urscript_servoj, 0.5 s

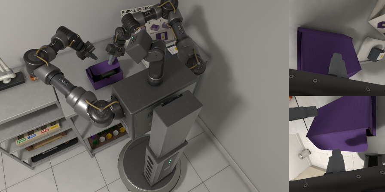R joints 113 16 -103 110 -45 13 14, 472 33 206, 2 50 -87, -4 -87 -50, 0. L joints 106 26 -104 88 -54 28 -21, 585 89 181, -2 -50 -86, -3 -86 50, 0. Torso joints 719. Base. Camera -370 346 1091, 47 -33 -82, -54 -84 3
servoj([1.9719, 0.2879, -1.8058, 1.9199, -0.7921, 0.2302, 0.2471]) # right
rq_move(255) # right
servoj([1.8517, 0.4593, -1.8227, 1.5339, -0.9487, 0.4962, -0.3592]) # left
rq_move(255) # left
set_torso([0.719])
set_base([0.000, 0.000, 0.0000])

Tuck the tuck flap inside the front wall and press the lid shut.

servoj([1.8961, 0.2807, -1.8377, 1.9233, -0.7731, 0.1515, 0.2082]) # right
rq_move(254) # right
servoj([1.8224, 0.4979, -1.8063, 1.6516, -0.9351, 0.4117, -0.3088]) # left
